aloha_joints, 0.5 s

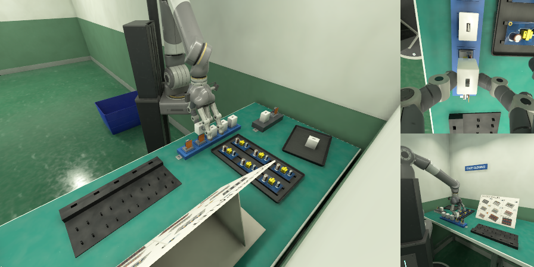R joints 55 -5 -15 129 -17 62 -35, 188 -341 126, 3 -3 -100, 63 -77 4, 23, tips 0 -24 175, 30 95 176, 0 22 177, -30 95 177. Torso joints 621. Base. Camera 190 -987 564, 0 80 -61, 100 0 0
[0.953, -0.082, -0.258, 2.260, -0.300, 1.080, -0.610, 0.15, 0.000, -0.024, 0.175, 0.030, 0.095, 0.176, 0.000, 0.022, 0.177, -0.030, 0.095, 0.177, 0.621, 0.000, 0.000, 0.000]

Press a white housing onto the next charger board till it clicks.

[0.952, -0.058, -0.261, 2.279, -0.283, 1.030, -0.595, 0.05, 0.000, -0.002, 0.166, 0.030, 0.095, 0.176, 0.000, -0.012, 0.161, -0.030, 0.095, 0.177, 0.621, 0.000, 0.000, 0.000]
